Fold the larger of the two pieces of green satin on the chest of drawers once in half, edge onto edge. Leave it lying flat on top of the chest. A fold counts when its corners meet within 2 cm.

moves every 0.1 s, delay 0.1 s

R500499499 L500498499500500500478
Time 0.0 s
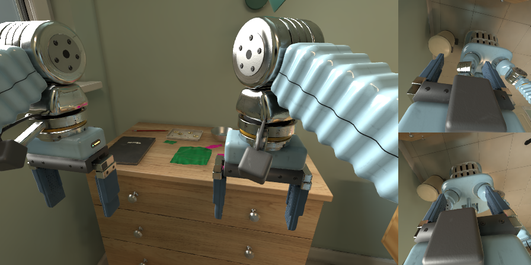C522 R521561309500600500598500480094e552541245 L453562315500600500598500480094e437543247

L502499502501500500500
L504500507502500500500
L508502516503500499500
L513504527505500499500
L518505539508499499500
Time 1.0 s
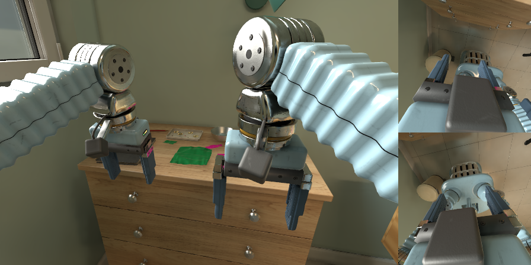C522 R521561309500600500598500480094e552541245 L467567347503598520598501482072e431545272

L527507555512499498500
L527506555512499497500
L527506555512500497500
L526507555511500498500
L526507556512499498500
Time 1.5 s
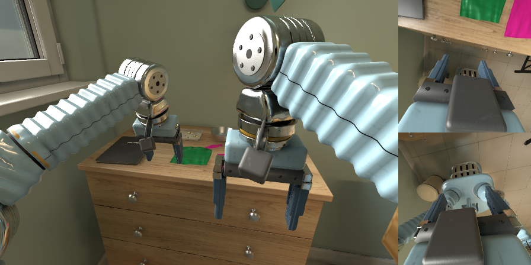C522 R521561308500600500598500480094e552541245 L480571374506593537599500483072e434551294

L525507556512499498500e517518539
L524508555512499498500e518518536
L522509552511499498500e519518533
L519508546510499499500
L514507537508500499500
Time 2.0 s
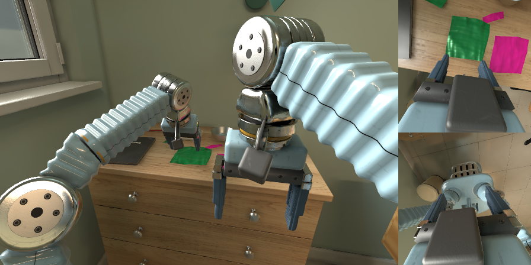C522 R521561308500600500598500480094e552541245 L490576398508586551599500484072e441558308

L509505527507500499500
L505503518
L503501509503500500500
hold
hold
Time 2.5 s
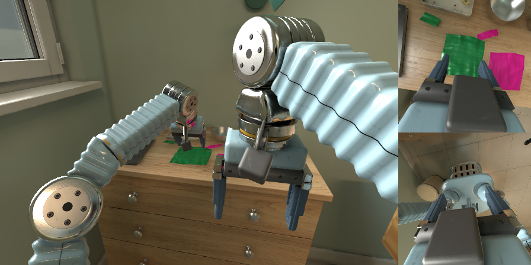C522 R521561308500600500598500480094e552541245 L494579409509581558599500484072e446563315

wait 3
L500498499
L500497499
L500497498
hold
hold
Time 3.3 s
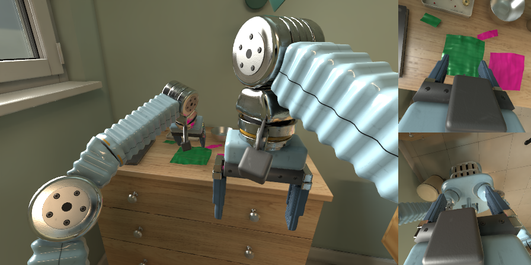C522 R521561308500600500598500480094e552541245 L493578408509581558599500484072e446563315

hold
L501503507
L502509514499500500500
L503518519
L503522518499500500500
L502520512499500500500
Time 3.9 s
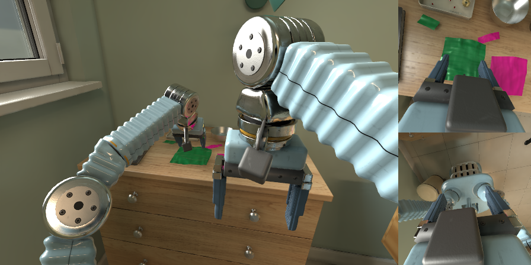C522 R521561308500600500598500480094e552541245 L494583414509582557599500484072e450567319

L500516506
L500511501
L500508499
L500506499
L501503499
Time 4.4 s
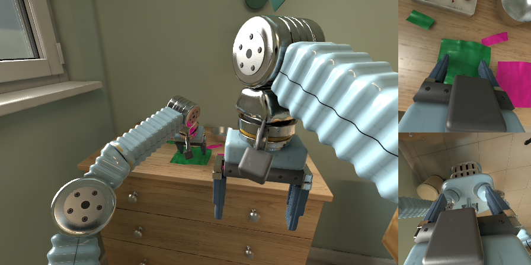C522 R521561308500600500598500480094e552541245 L494591417509582556599500485072e448568320

L500501499
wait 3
L500501499
R500499499
hold
hold
L500501499499500500495
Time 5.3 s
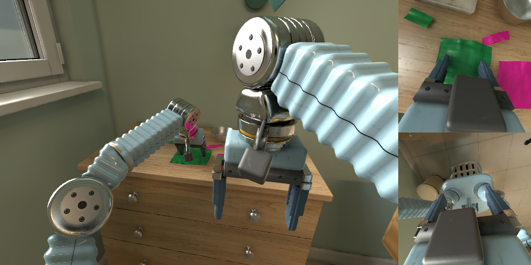C522 R521561308500600500598500480094e552541245 L494592417509582556599500484072e447568320

hold
L501501500499500500495
hold
L500501499500500500495
L500501499
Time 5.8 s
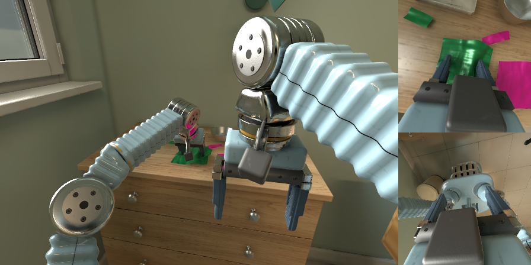C522 R521561308500600500598500480094e552541245 L494592417509583556599500485062e448568320

L500501499500500500495
hold
hold
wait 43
L500501500499500500495
hold
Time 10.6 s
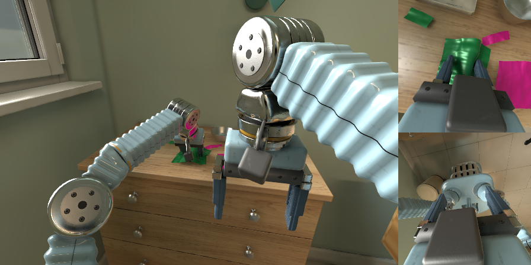C522 R521561308500600500598500480094e552541245 L494592417509582556599500485048e447568320

L501501500500500500495
hold
L500501499500500500495
hold
L500501499499500500495
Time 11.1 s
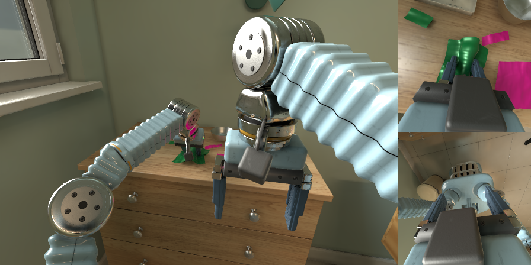C522 R521561308500600500598500480094e552541245 L494592417509582556599500484038e447568320

hold
L501501500500500500495
hold
L500501499500500500495
hold
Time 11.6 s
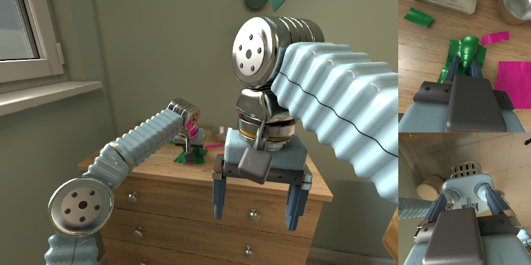C522 R521561308500600500598500480094e552541245 L494592417509582556599500485024e447568320

L500501499499500500495
hold
L500501500499500500495
L500501500500500500500
L500501500500500500496
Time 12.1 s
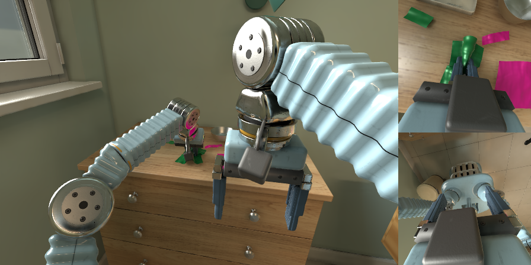C522 R521561308500600500598500480094e552541245 L494592417509583556599500485014e448568320

hold
L501501499500500500497
hold
hold
hold
L500498500499500500497
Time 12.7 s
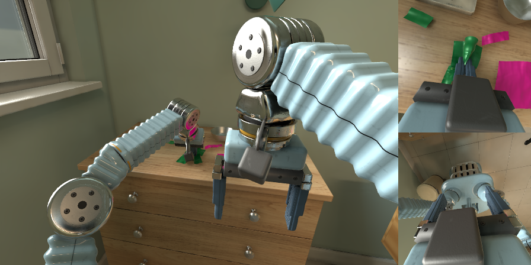C522 R521561308500600500598500480094e552541245 L494592417509582556599500485006e447568320

L500492500498500499500
L500483499498500496500
L500476498499500492505
L499474499498500487500
L499475500498500483500
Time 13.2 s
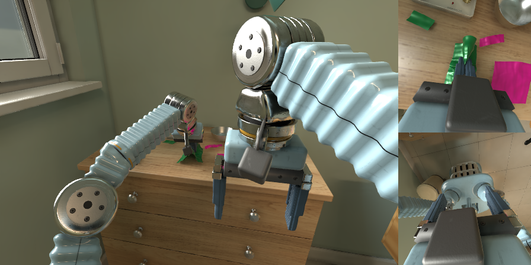C522 R521561308500600500598500480094e552541245 L494585417515583554598492485006e449569321

L501479500497500480500
L503482499497499480500
L505487498497500479500
L508492498497500479500e478507503
L508496498497500479500e474509502
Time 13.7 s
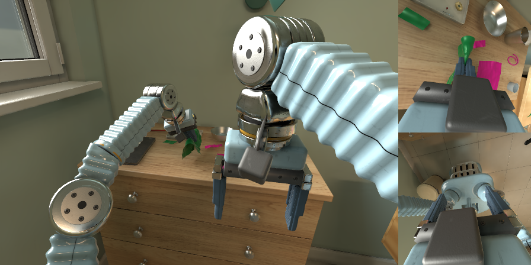C522 R521561308500600500598500480094e552541245 L495578417539577550592463486006e446570322

L509499498497500479500e473509501
L508500498497500479500e471509499
L506501498497500479500
L504501498498500484500
L502500498499500491500
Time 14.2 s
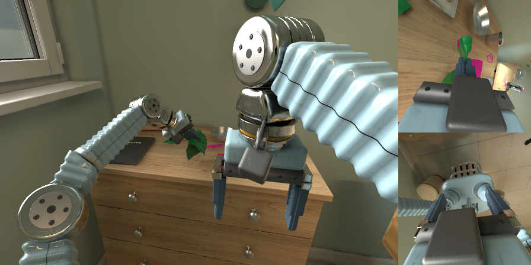C522 R521561308500600500598500480094e552541245 L499578416564561547572432490006e432574322

hold
hold
L500499499
hold
hold
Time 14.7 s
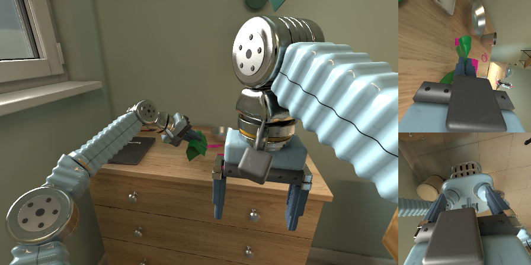C522 R521561308500600500598500480094e552541245 L499578416569556546567426490006e429575321

hold
hold
hold
hold
hold
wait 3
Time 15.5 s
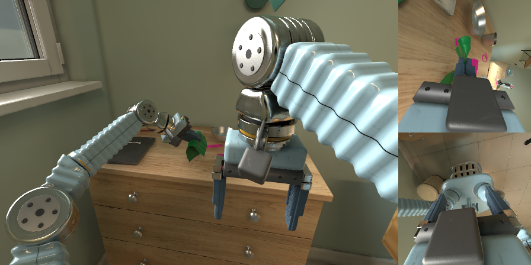C522 R521561308500600500598500480094e552541245 L499578416569556546567426490006e429575321

hold
hold
hold
L498501500500500497500
L494503500499501494500
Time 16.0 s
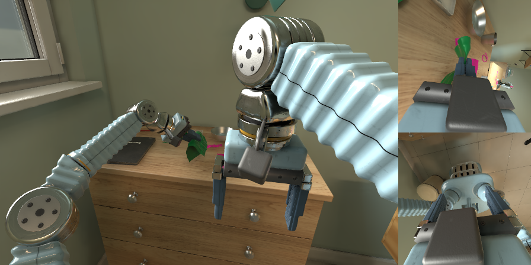C522 R521561308500600500598500480094e552541245 L499578416569556546567426490006e428575321

L487506501499501494500
L482507501
L479509502500500500500
L478509502500500502500
L479510503501500505500
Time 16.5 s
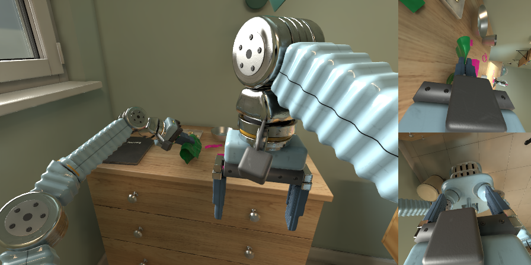C522 R521561308500600500598500480094e552541245 L491582417572552546562422490006e421579320

L480510503501500507500
L484510501502500509500
L488510500502500510500
L492508500502500510500
L495505500501500508500
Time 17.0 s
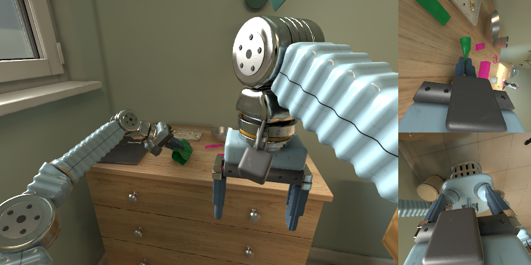C522 R521561308500600500598500480094e552541245 L483588419565560547572431489006e420578319

hold
L499499499500500502500
hold
hold
hold
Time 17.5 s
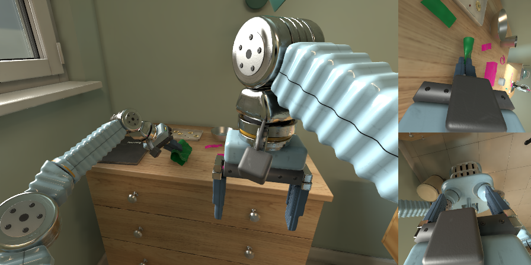C522 R521561308500600500598500480094e552541245 L482589419561563547576436488006e421577319

hold
hold
L502498499
hold
hold
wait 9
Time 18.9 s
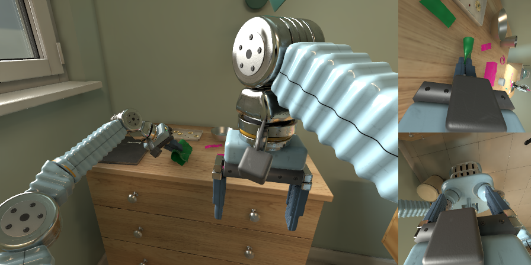C522 R521561308500600500598500480094e552541245 L482589419561563547576436488006e421577319

hold
hold
hold
hold
hold
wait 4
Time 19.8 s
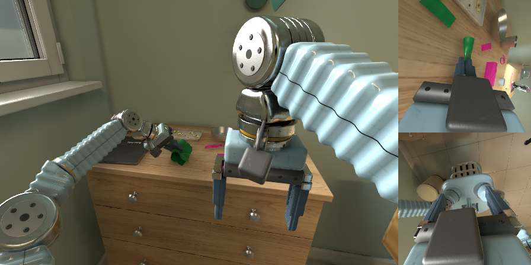C522 R521561308500600500598500480094e552541245 L482589419561563547576436488006e421577319

hold
hold
hold
hold
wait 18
L499498499501499500510
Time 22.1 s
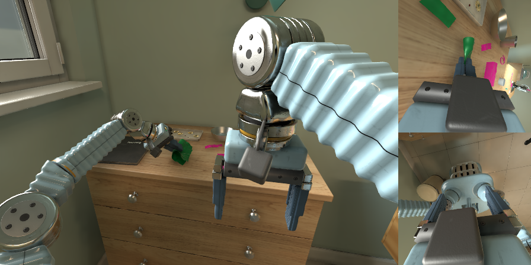C522 R521561308500600500598500480094e552541245 L482589419561563547576436488006e421577319

L497498499501499500508
L491497499
L485495499500500501500
L480493498500500504500e497501499
L479491497501500508500e501498499
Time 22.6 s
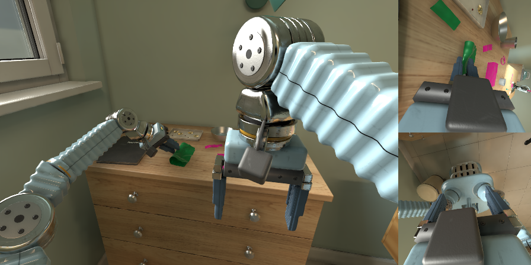C522 R521562308500600500598500480094e552541245 L477588419560564548577437488014e420577318

L480489496502500513500
L485487495503500518500
L493486494504500520500
L500487493504500521500
L505489493503500521500
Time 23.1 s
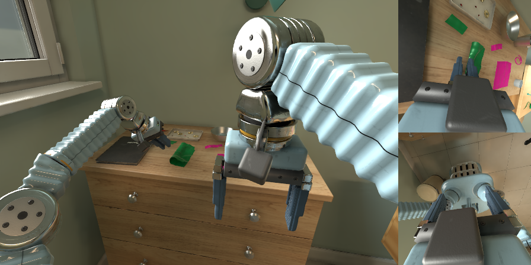C522 R521562308500600500598500480094e552541245 L470583417540576551591462485014e426571316

L507491493503499520500
L505494495502499513500
L502497497501500506500
hold
hold
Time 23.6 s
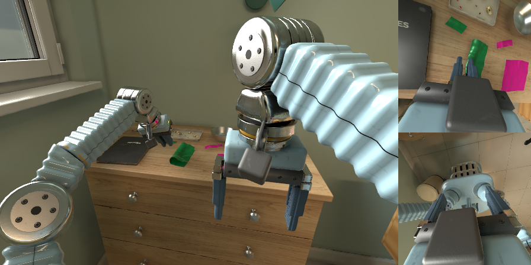C522 R521562308500600500598500480094e552541245 L472581415524581554597481485014e432567315

hold
L506498504503500506486
L512499511505499512500
L518500522507499514500
L518502530507500512500
L517506530506500507500
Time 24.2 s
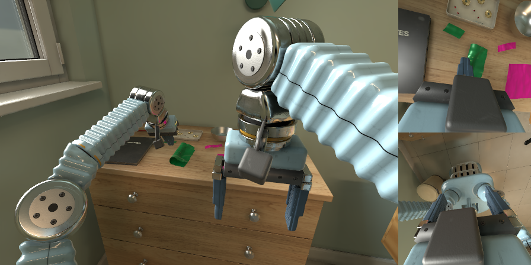C522 R521562308500600500598500480094e552541245 L475582420514580558599493485000e439568319

L515511524505500502500
L509514512504499500500
L503517503
L500514497501500500500
L499511496e486501499
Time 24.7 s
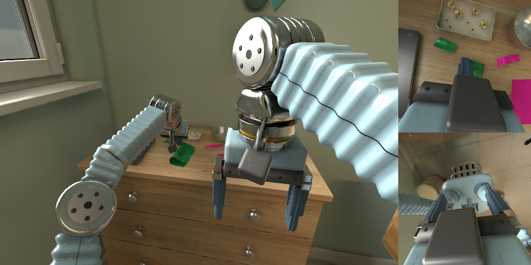C522 R521562308500600500598500480094e552541245 L481589429509577564599500485000e444572323

L500506497
hold
L501493498
L500485496
L498480486497500501500
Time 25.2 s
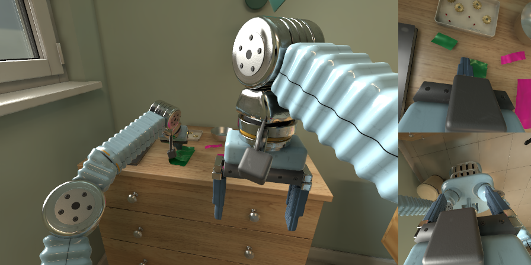C522 R521562308500600500598500480094e552541245 L481590428510576564599500485000e443572323

L495480474495500501500
L492485462493500501500
L491492455493500501500
L492499459
L494505468
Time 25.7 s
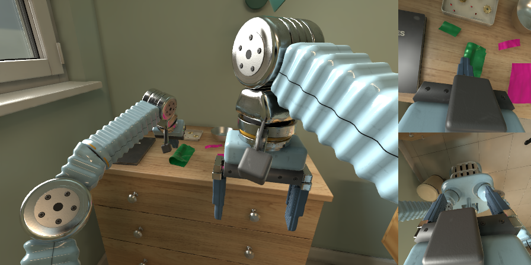C522 R521562308500600500598500480094e552541245 L478584413508582557599500485000e435563313

L496512480
L499516489e488499492
L500515494e491502498
L500511496e494502499
L500506497e498499500
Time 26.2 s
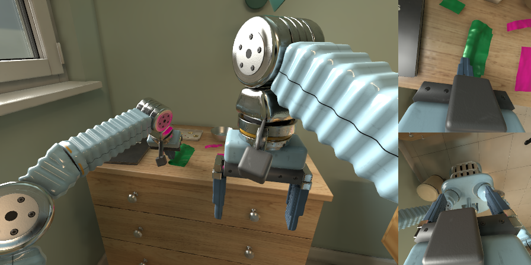C522 R521561308500600500598500480094e552541245 L476590406508582556599500485000e429561307

L500502498
L500495499
L500488498
L502480495
L503477492
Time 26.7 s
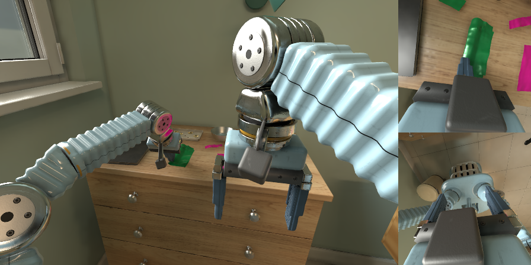C522 R521561308500600500598500480094e552541245 L476589405509582556599500485000e430560306

L503483494
hold
hold
hold
hold
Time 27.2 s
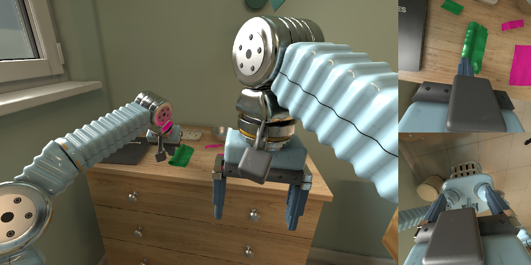C522 R521561308500600500598500480094e552541245 L477584404509582556599500485000e431560306

L501489491500500500540
L502480482500500500540
L504473470500500500540
L504474465499500500540
L503480467499501500532
L502487476
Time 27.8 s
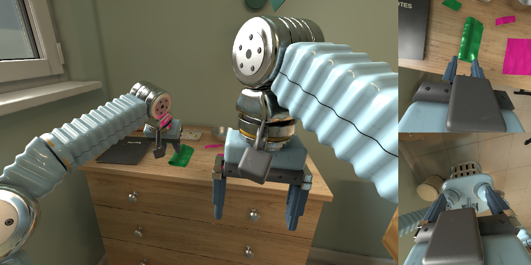C522 R521561308500600500598500480094e552541245 L478575392509583556599500485050e430554297

L501493487
L501496494
hold
L501499499
hold
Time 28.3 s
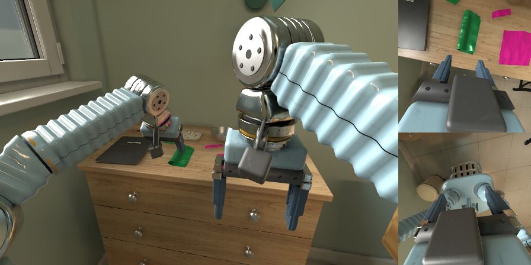C522 R521561308500600500598500480094e552541245 L478573387509583555599500484060e430552294

hold
hold
hold
hold
hold
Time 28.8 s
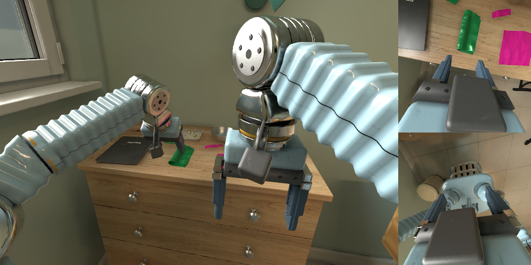C522 R521561308500600500598500480094e552541245 L478573388509583555599500484060e430552294

hold
hold
hold
hold
hold
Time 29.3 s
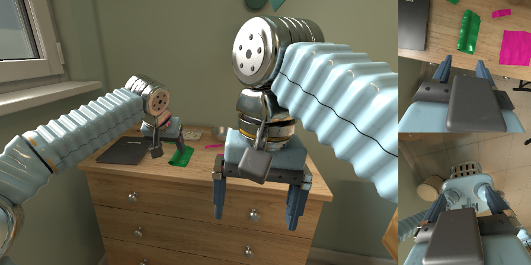C522 R521561308500600500598500480094e552541245 L478573388509583555599500484060e430552294

done
